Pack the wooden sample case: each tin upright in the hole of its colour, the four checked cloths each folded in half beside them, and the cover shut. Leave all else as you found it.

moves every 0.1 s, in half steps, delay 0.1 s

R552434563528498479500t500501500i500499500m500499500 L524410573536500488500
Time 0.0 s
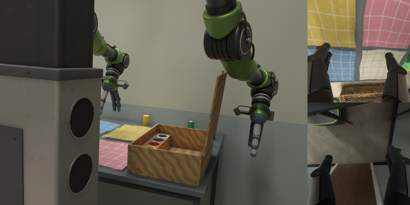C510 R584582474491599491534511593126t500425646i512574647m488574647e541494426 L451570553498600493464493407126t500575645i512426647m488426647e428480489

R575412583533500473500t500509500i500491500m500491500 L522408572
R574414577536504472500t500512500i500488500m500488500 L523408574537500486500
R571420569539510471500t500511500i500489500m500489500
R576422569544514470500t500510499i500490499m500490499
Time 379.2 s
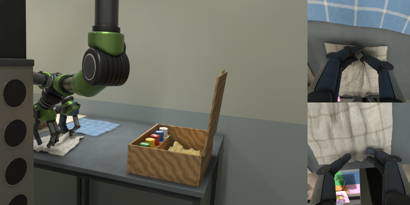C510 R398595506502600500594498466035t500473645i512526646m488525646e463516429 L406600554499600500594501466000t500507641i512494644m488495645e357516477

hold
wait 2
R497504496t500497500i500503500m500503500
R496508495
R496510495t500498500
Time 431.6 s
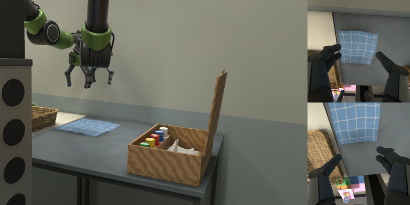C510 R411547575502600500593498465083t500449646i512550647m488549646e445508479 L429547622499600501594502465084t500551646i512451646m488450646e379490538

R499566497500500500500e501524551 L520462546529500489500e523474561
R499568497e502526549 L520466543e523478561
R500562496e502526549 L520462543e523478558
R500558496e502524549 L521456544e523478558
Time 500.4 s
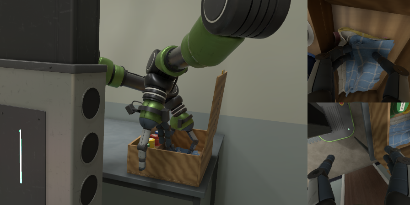C510 R502571432509597521545477586120t500431646i512568647m488568647e527485352 L527597505497600495596501470049t500541643i512476644m488473645e436508472

hold
Lm500487502
Lm500486502
L501500503m500484502
R479492497e430526523 L501490503m500483501e552456538
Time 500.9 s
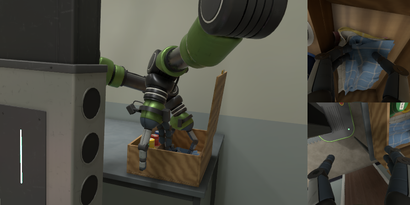C510 R502571432509597521545478586120t500431646i512568647m488568647e526486351 L526597505497600494596501471050t500541643i512476644m488472646e436508472

R479476497e430508523 L501474503m500482501e552440538
R480456496e430492523 L501454503e550424537
R478446495e429484520 L500436504i500494502m500501500e546418537
R476446494e427482521 L501428503m500509499e546416537
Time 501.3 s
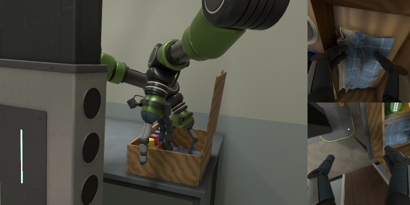C510 R502565433508598520545478586120t500431646i512568647m488568647e527479351 L526592505496600495596502471066t500546645i512464647m488462647e436502472

R476456494e424486522 L502438501i500507502m500513498e551414540
R479474493e421504523 L507454499i500507501e553430541
Li500504499
R481502494 L505488498i500500499
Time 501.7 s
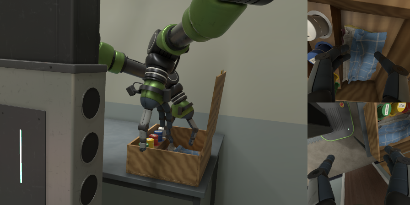C510 R502558433509597521545478586120t500431646i512568647m488568647e527472351 L527584506497600496596502471057t500547646i512471648m488474645e436495472

hold
hold
Li500499499
hold
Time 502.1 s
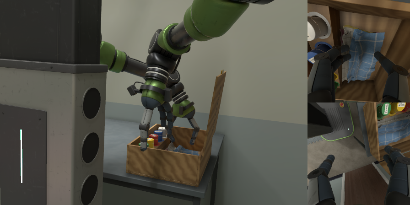C510 R502558433509597521545478586120t500431646i512568647m488568647e527472351 L527585506496600495595502470058t500547646i512469647m488475645e436495472

R478506495
R478510495
R478518495e421554523 Le542486535
R478526495e421564523 Le537500532
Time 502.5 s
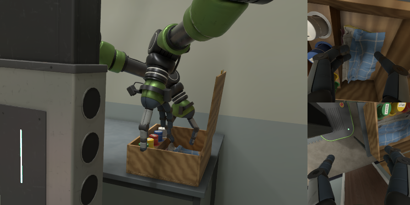C510 R502559433509597520545478586120t500431646i512568647m488568647e527473352 L527584506497600496596502470058t500547646i512469646m488475645e436495472

R478532495e422572521 L497496496e532512529
R478538495e422578521 Le530518528
R479544493e424582522 Le530524528
R481550494e424588522 Le530530528
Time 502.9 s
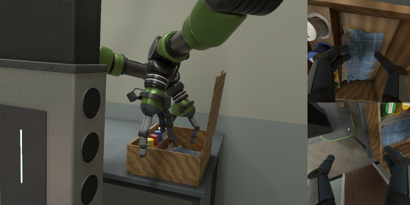C510 R502565433509598520545478586120t500431646i512568647m488568647e527478351 L527584506497600496596501470058t500547646i512469646m488475645e434502471

R480554496e424592522 L497500496e530534528
R480558496e424594522 Le530536528
R480558496e426594523 Le530536528
R480558496e426592523 L497502498e530536528
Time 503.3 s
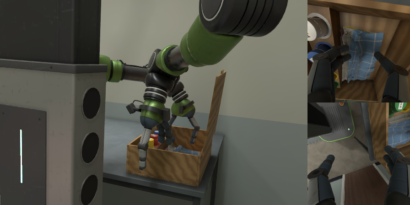C510 R502573433509597520545478586120t500431646i512568647m488568647e526487351 L527584506497600496595501470058t500547646i512469646m488475645e432511470

R480554496e428592522 Le532536529
R481552494e428590522 Le532534529
R481546494e429584520 L497502496e535530528
R481540494e428576522 Le535522528
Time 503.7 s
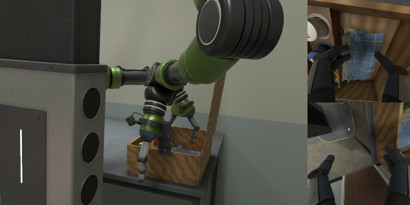C510 R502581433509597520545478586120t500431646i512568647m488568647e526496351 L527584506497600496596501470058t500547646i512469646m488475645e431520470

R482534495e430568523 Le535512528
R482526495e430560523 L497504496
R481518497 L497504496
hold
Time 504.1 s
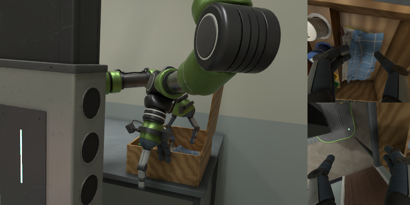C510 R502585433509597521545478586120t500431646i512568647m488568647e525500351 L527584506497600496596501470058t500547646i512469646m488475645e431524470

hold
R481506494
hold
hold
hold
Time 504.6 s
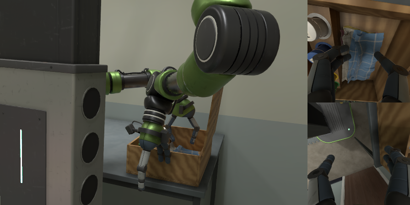C510 R502586433509597521545478586120t500431646i512568647m488568647e526500351 L527584506497600496596501470058t500547646i512469646m488475645e431524470

L498504495t500495500i500504500m500498501
L498508495503502499500t500488500
L500514491t500488500
L501518489505504498500t500488500
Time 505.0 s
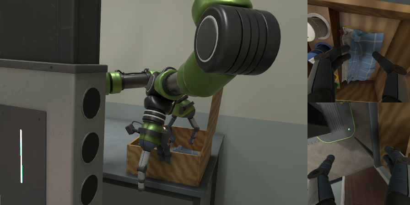C510 R502586433509597521545478586120t500431646i512568647m488568647e526500351 L527585506497600496595501470048t500537646i512472646m488473646e431524470

L501520489505504498500t500498500i500503500m500502500
L501520489505504498500t500491498i500509499m500508499
L501518489t500498499i500500501m500500501
L502514492504502497500t500490498i500505499m500505499
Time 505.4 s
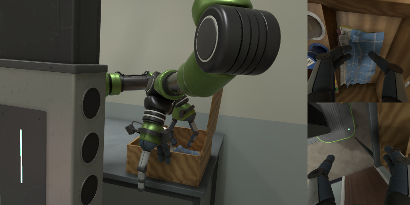C510 R502586433509597521545478586120t500431646i512568647m488568647e526500351 L528588504498600499595501468035t500529645i512477646m488477646e431525469

L499510493t500499501i500496501m500496501
Li500497500
hold
Li500498500m500498500
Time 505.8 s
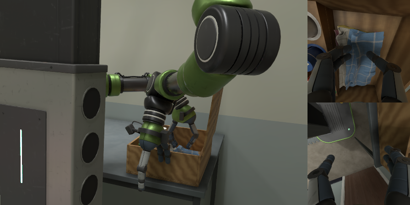C510 R502586433509597521545478586120t500431646i512568647m488568647e526500351 L528589504499600500595501468037t500528645i512474647m488474647e431525469

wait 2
L499502497502496501500
L498504499502490501500
L498504499502482501500
L498506499500476500500
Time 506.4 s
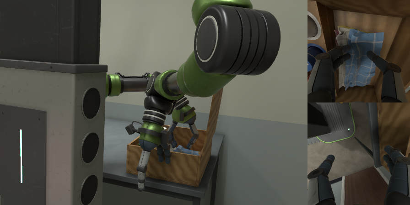C510 R502586433509597521545478586120t500431646i512568647m488568647e526500351 L529589504499600501596501471038t500528645i512473647m488473647e431525468

L500506500500472500500
L500508500502470501500
L500508500502470501500
L500508500502472501500
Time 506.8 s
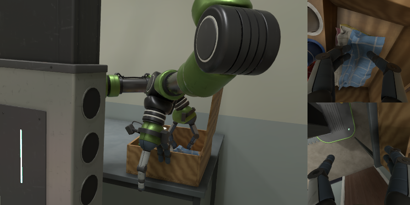C510 R502586433509597521545478586120t500431646i512568647m488568647e526500351 L529590505498600500599502486038t500528645i512473647m488473647e430525468

L500510500500476500500
L499512497500482500500
L499514497500488500500
L497514496
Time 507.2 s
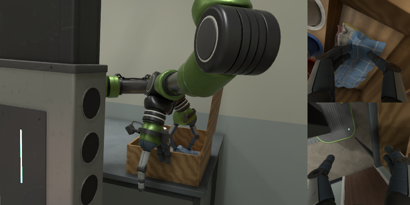C510 R502586433509597521545478586120t500431646i512568647m488568647e526500351 L529592505498600500600502500038t500528645i512473647m488473647e430525467

L497514496
L497516496
L497514496
L497510496
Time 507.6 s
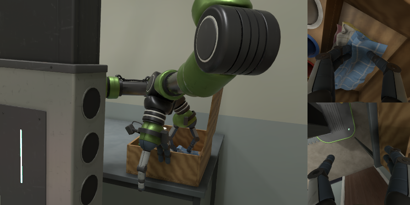C510 R502586433509597521545478586120t500431646i512568647m488568647e526500351 L529594505498600500600502502038t500528645i512473647m488473647e431525467

L497506496
hold
hold
hold
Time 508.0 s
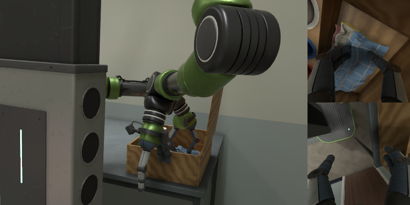C510 R502586433509597521545478586120t500431646i512568647m488568647e526500351 L529595506498600500600502502038t500528645i512473647m488473647e431525467

L497504496
hold
L497504496
L496504495
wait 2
L497504496
Lt500521500
hold
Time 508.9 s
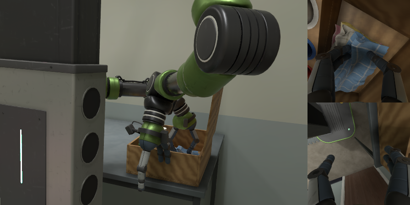C510 R502586433509597521545478586120t500431646i512568647m488568647e526500351 L529596506498600500600502502038t500528645i512473647m488473647e431525467

hold
hold
hold
hold
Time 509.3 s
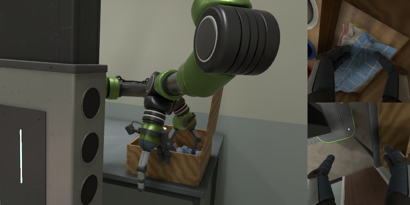C510 R502586433509597521545478586120t500431646i512568647m488568647e525500351 L529596506498600500600502502056t500547645i512473647m488473647e431525467

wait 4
L497500496502500501500
L498494495
L498488495
L498482495
L498482495
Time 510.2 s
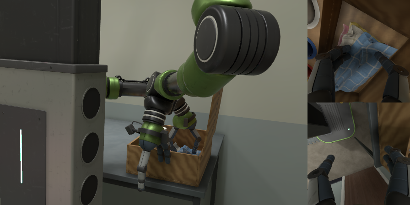C510 R502586433509597521545478586120t500431646i512568647m488568647e526500351 L529594505498600501600502502058t500548645i512473647m488473647e430525467

L498486495
L498492495
hold
L497498496
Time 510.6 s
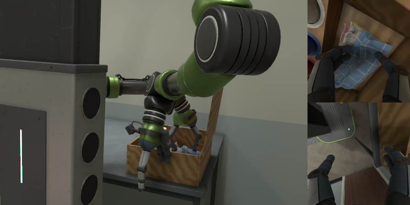C510 R502586433509597521545478586120t500431646i512568647m488568647e526500351 L529592505498600501600502502058t500549645i512473647m488473647e430525467

hold
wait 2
L497498496500502500500t500491500i500498500m500498500
L500492496501504498500t500488500
L503486495499508497500t500488500i500498500
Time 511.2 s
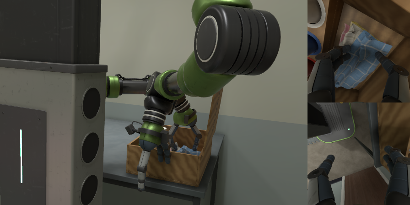C510 R502586433509597521545478586120t500431646i512568647m488568647e526500351 L529592505498600501600502501055t500544646i512473647m488472647e430525467

L506484494499512497500t500488500
L511488492497518496500t500495499i500504499m500504499
L516494493498522495500t500498500i500499500m500499500
L516504493498522495500t500496499i500503499m500502499
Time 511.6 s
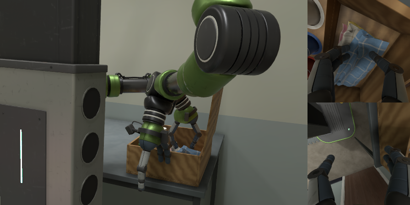C510 R502586433509597521545478586120t500431646i512568647m488568647e526500351 L531589505500600500600500494043t500533645i512473646m488473646e431525468

L513512493500518496500t500497500i500498500m500498500
L507514495
L503514495i500498501
L498510495500502500500
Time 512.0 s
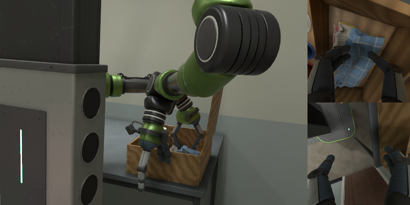C510 R502586433509597521545478586120t500431646i512568647m488568647e526500351 L534591504502600500599498485041t500530645i512472646m488472646e433524469

hold
hold
hold
L497502496
L497506496
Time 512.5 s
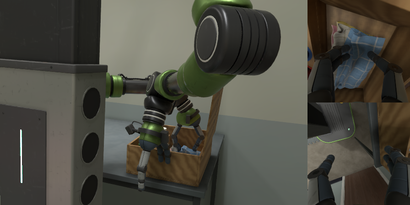C510 R502586433509597521545478586120t500431646i512568647m488568647e526500351 L534592504502600500599498484041t500530645i512471647m488472646e433524469

L497508496
L497512496498500499500
L497512496
L497514498
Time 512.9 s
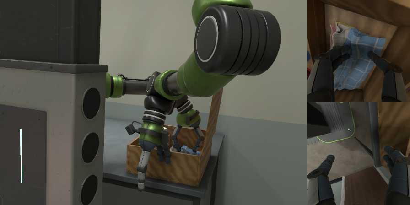C510 R502586433509597521545478586120t500431646i512568647m488568647e526500351 L534593504503600499599497484041t500530645i512471647m488471646e433524469

L497514496
L497514496
L497510496
L497508496
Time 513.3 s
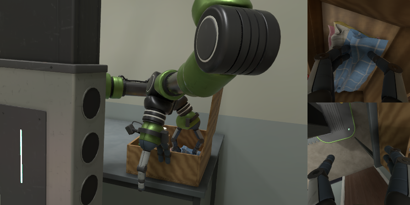C510 R502586433509597521545478586120t500431646i512568647m488568647e526500351 L534595504503600499599497484041t500530645i512471647m488471646e434524469

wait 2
Lt500501501
hold
Lm500499501
hold
Li500484500m500484500
Lm500484500
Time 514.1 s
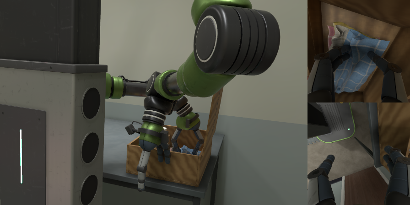C510 R502586432509597521545478586120t500431646i512568647m488568647e525500351 L534596504503600499599497484044t500530646i512469647m488469647e434524469

Li500484500m500484500
hold
hold
hold
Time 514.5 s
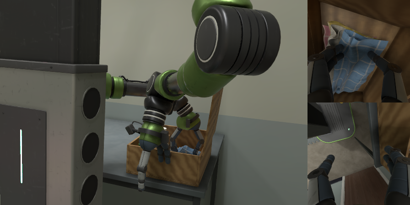C510 R502586433509597521545478586120t500431646i512568647m488568647e526500351 L534596504503600499599497484058t500530646i512456647m488455647e434524469

hold
Li500497500
hold
hold
Lt500505500i500489500m500489500
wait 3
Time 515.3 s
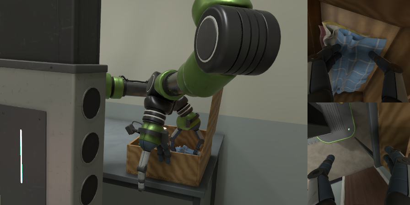C510 R502586432509597521545478586120t500431646i512568647m488568647e526500351 L534596504503600499599497484070t500534646i512447647m488447647e434523469

hold
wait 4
L494498494
L494494494
L493486496
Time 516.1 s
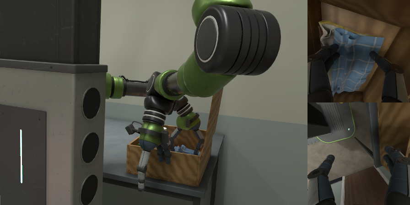C510 R502586433509597521545478586120t500431646i512568647m488568647e526500351 L534595504502600499599497484073t500535646i512445647m488445647e434524469

L493478496m500499500
L495476497
L496480495
hold
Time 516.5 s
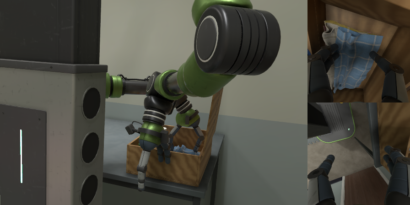C510 R502586433509597521545478586120t500431646i512568647m488568647e526500351 L533592504503600499599497484074t500535646i512444647m488444647e432524469

hold
hold
hold
L495486497t500496500i500508500m500508500
L490468497499502497500i500512500m500511500
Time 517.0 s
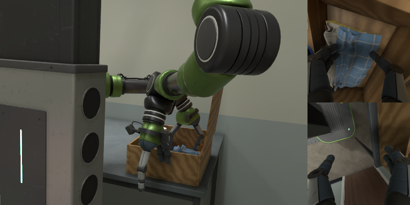C510 R502586433509597521545478586120t500431646i512568647m488568647e526500351 L533591504503600499599497484072t500534646i512446647m488446647e432524469

L485446498500504496500i500512500m500511500
L482428499498506495500i500512500m500511500
L479418500498508495500i500512500m500512500
L479414500498508495500i500512500m500512500
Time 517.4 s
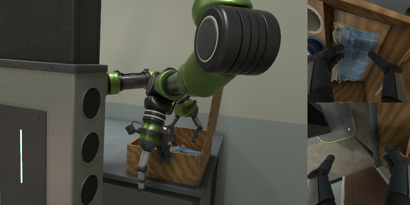C510 R502586433509597521545478586120t500431646i512568647m488568647e526500351 L531580505506600498598494481054t500531646i512461647m488460647e429525468

L480412498498508495500t500497499i500501500m500501500
L481412497498508495500t500490497i500505499m500505499
L482412492499508493500t500499500i500501500m500502500
L485410490498508492500t500495499i500508499m500508499
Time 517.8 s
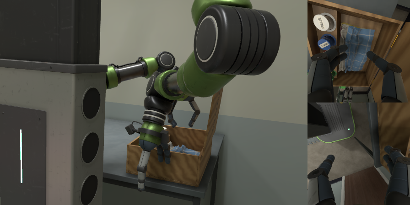C510 R502586433509597521545478586120t500431646i512568647m488568647e526500351 L528565505510599497597490477042t500526644i512467646m488467646e426526468

L486410488498506492500t500506501i500503500m500503500
L488412489498506492500m500502500
L491426488498506492500t500505501
L492444489498504492500
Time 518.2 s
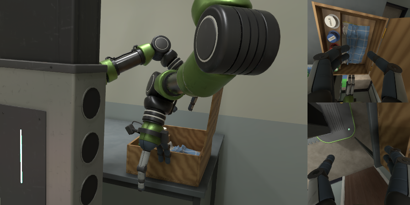C510 R502586433509597521545478586120t500431646i512568647m488568647e526500351 L527550503515599495595485474043t500531645i512470646m488470646e426526468

L495466493
hold
hold
hold
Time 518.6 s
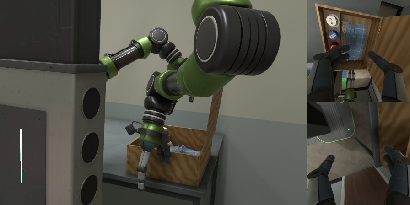C510 R502586433509597521545478586120t500431646i512568647m488568647e526500351 L526545503517598494595482473044t500531646i512470646m488470646e426526468

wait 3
L498488492500502500500
L499470490499502497500
L498444487498502495500
L499426486498504492500
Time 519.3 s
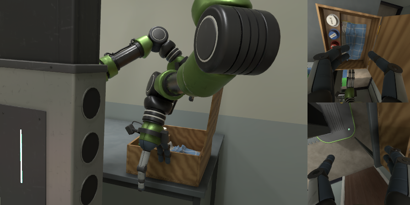C510 R502586433509597521545478586120t500431646i512568647m488568647e526500351 L526542502518598494594481473044t500531646i512470646m488470646e427526469

L500414484499504490500
L501410482499504490500
L504410480499504490500
L508410477499504490500
